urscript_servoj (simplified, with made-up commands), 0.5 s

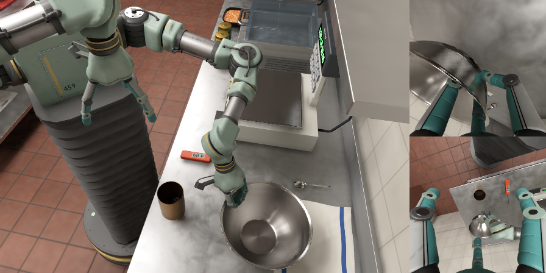R joints 123 9 -84 94 -98 121 138, 383 33 458, 0 0 -100, 0 100 0, 142, tips 0 -82 147, 71 41 147, -71 41 147. L joints 81 42 -100 98 -144 82 -127, 584 245 94, 35 7 -94, -92 -19 -35, 0, tips 0 13 145, 4 0 146, -5 -1 146. Torso joints 498. Camera 896 -75 912, -55 36 -76, 55 84 0
right: servoj([2.1445, 0.1497, -1.4690, 1.6342, -1.7093, 2.1056, 2.4037])
right: rq_move(0)
right: set_thumb([0.000, -0.082, 0.147])
right: set_index([0.071, 0.041, 0.147])
right: set_middle([-0.071, 0.041, 0.147])
left: servoj([1.4204, 0.7259, -1.7487, 1.7093, -2.5048, 1.4290, -2.2221])
left: rq_move(255)
left: set_thumb([0.000, 0.013, 0.145])
left: set_index([0.004, 0.000, 0.146])
left: set_middle([-0.005, -0.001, 0.146])
set_torso([0.498])

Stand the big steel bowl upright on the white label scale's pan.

right: servoj([2.1446, 0.1507, -1.4681, 1.6363, -1.7092, 2.1053, 2.4051])
left: servoj([1.5460, 0.7001, -1.7640, 1.7933, -2.5664, 1.7613, -1.8990])
left: rq_move(174)
left: set_thumb([0.000, -0.016, 0.125])
left: set_index([-0.033, 0.019, 0.107])
left: set_middle([0.032, 0.019, 0.107])
